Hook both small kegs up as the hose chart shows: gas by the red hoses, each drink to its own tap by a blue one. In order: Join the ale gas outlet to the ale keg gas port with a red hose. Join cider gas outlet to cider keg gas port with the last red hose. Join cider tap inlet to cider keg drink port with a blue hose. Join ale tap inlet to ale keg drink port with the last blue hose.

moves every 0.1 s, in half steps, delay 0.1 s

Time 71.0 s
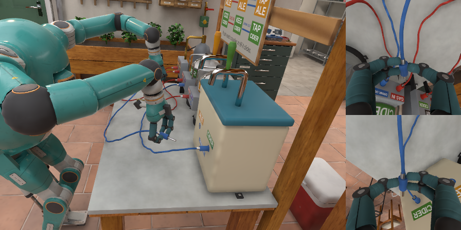C529 R501609410523597513537479590012t500485629i512513630m488513630e440556346 L491610529517598513441499581010t500515629i512488630m488488630e434549580

R519496568504466494500 L527500393500532500500
R519500568504466494500 L528500395497534499500
R521504567507468495500e533510538 L529500397497532499500
R524508564507468495500t500511494i500489494m500490495 L529502397500532500500
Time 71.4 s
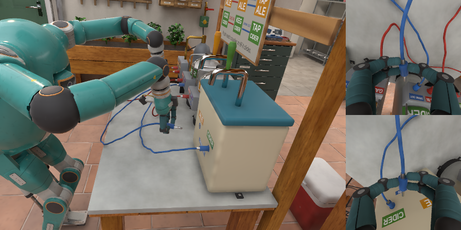C529 R506609424522595522513475596012t500485629i512513630m488513630e448559353 L497610506519598508462500593010t500515629i512488630m488488630e446551566

R531514559505466496500 L536508399500532500500e547504416
R537522552505468496500 L546514407499530498500e540508419
R539526538505472496500 L552524433499528498500t500488493i500510494m500512494
R538528523505476496500 L553534461499524498500t500486491i500512493m500513492
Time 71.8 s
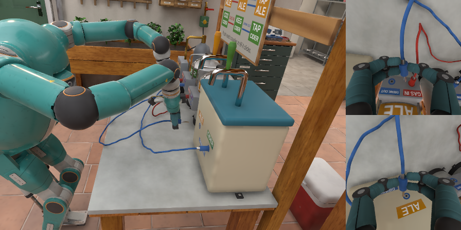C529 R513613436518594530490472595012t500485629i512513630m488513630e454563362 L506613487520598504484499599010t500515629i512488630m488488630e455554549

R532524510503486497500 L546532485499514498500t500484490i500513492m500514491
R524520505501494497500 L532526498500506500500m500515491
R514512503 L516514502t500485491m500514492
R504504500 Lt500488493i500509494m500511494
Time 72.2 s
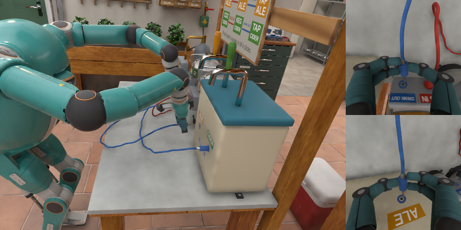C529 R519617437518593532482471594012t500485629i512513630m488513630e456567366 L514619485520598503491499600010t500515629i512488630m488488630e457558544

L500500500499500498500t500489493
L500500500
hold
hold
R508500499500502504500 L507498501503512503500
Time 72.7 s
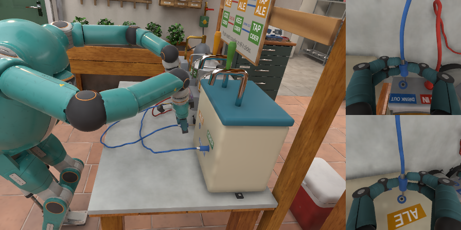C529 R519617437518593532482471594012t500485629i512513630m488513630e456567366 L514619485521598502491500600010t500515629i512488630m488488630e456558544

R516502498500504506500 L513496501504520505500
R520502501 L520498501503516503500
R520500502 L522500502
R522498502 L522498502
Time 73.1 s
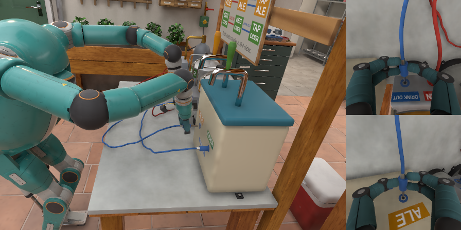C529 R522618437516593532485470594012t500485629i512513630m488513630e457567370 L517619486519598503501497600010t500515629i512488630m488488630e457558541

R525500503 L523498503
R527500502 L527500502
R528500504 L529500503
R529500503 L529498503
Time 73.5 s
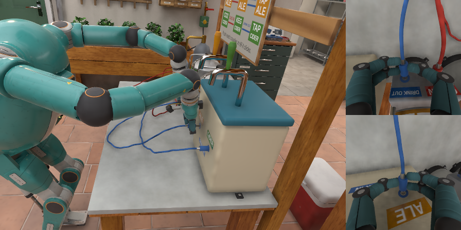C529 R528617438516593532485470594012t500485629i512513630m488513630e459567374 L523619486519598503501497600010t500515629i512488630m488488630e458559537

R528500504 L527498502
R523500503 L525498503
R527500502t500513493i500488492m500489494 L529498503t500487493i500511494m500512494
R529500501t500514492i500486491m500487493 L529498503t500485490i500512493m500513493
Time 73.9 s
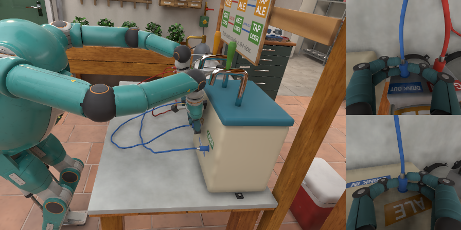C529 R530618438515593532485470594012t500484629i512513630m488512630e461568379 L525619487518598503501497600010t500516629i512488630m488488630e459559534

R524500501t500517489i500486492m500486492 Lt500483489i500513492m500514492
R515500500 L520498502
R504500498 L511498500
R497500499 L503498501
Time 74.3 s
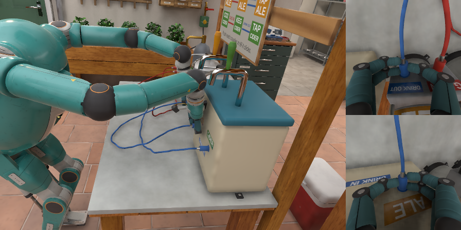C529 R531618438516593532485470594011t500485628i512514630m488512630e461568378 L525619487519598503502497600010t500515629i512488630m488488630e459559535

R495500498 L498498501e499490507
L502498499
R499500498 L504498500
R502500499 L506498500
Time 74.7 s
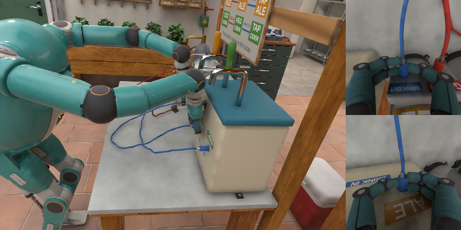C529 R531618438516593532485470594011t500485629i512514630m488512630e460567377 L525619487519598503501497600010t500515629i512488630m488488630e459558536

hold
Rt500515490i500487493
Rt500512492i500489494m500489494
Rt500509495i500492496m500492496 Lt500487492i500510494m500511494
R500502500t500503499i500497499m500497499 Lt500495497i500504498m500504498
Rt500499500i500501500m500501500 L504500500t500501500i500499500m500499500
Rt500498500i500502500m500502500 Lt500502500i500498500m500498500
R499498498t500497500i500503500m500503500 L502496499t500503500i500497500m500497500
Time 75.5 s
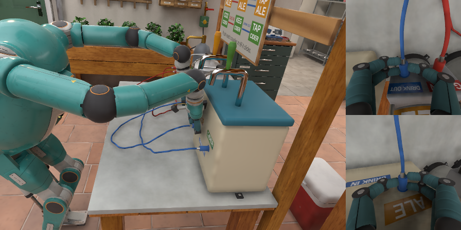C529 R531617438516593532485470594015t500483629i512515631m488514631e460567377 L525619487519598503501497600012t500517629i512487630m488487630e458558536

R492484497t500496500i500504500m500504500 L494482500t500504500i500496500m500496500
R483466496t500494500i500506500m500508500e495476483 L481468501t500508501i500492500m500492500
R464454491t500496500 L460456503501500502500t500505500
R448450485m500504500 L443450504
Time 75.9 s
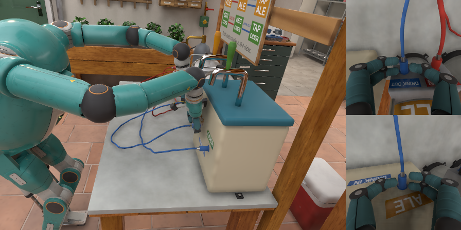C529 R528613437516593532485470594025t500478629i512520630m488519631e459563373 L522614487519598503501497600024t500523629i512481630m488481630e457555539

R434456477 L431454505
R427458474 L422458506
R422464474 L418462510
R422468474 L418466510e480474545
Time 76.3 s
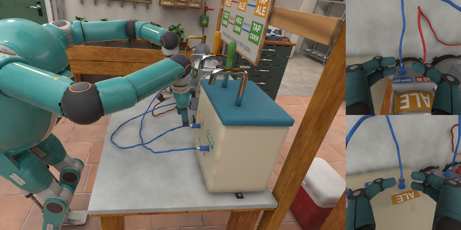C529 R514603433517593532485470594028t500477629i512522631m488522631e452559359 L507604488519598503501497600029t500524629i512478630m488478630e454549550

R427472476e462476451 L426470509e481472538
R437476478e465476458 L434474508
R452480483 L448480506
R467488488 L463488505
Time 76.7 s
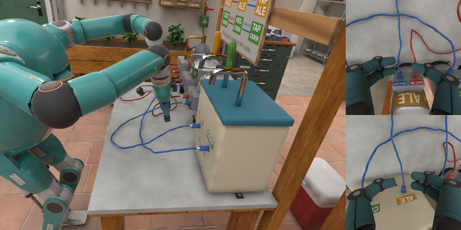C529 R499598428517593532485470594028t500477629i512522631m488522631e444555350 L492598490519598503501497600029t500524629i512478630m488478630e450545557

R482492494 L479494502
R495498498
L500500500
hold
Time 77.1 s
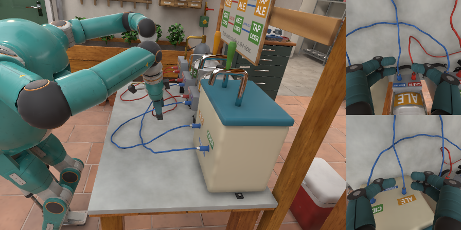C529 R495596426516593532485470594028t500477629i512522631m488522631e443554348 L488597490519598503501497600029t500524629i512478630m488478630e449544558

R500500500
hold
hold
hold
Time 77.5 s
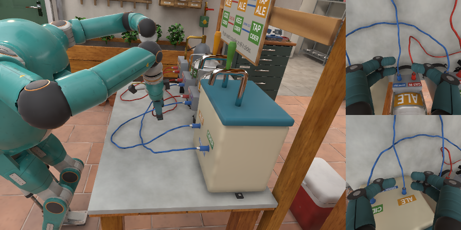C529 R495597426516593532485470594028t500477629i512522631m488522631e443554348 L488596490519598503501497600029t500524629i512478630m488478630e449544558

hold
hold
hold
hold
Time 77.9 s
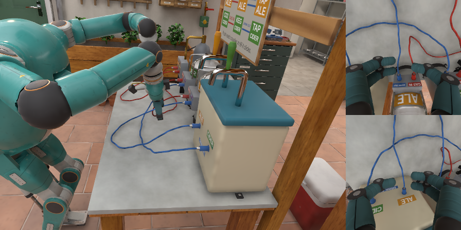C529 R495597426516593532485470594028t500477629i512522631m488522631e443554348 L488596490519598503501497600029t500524629i512478630m488478630e449544558

done
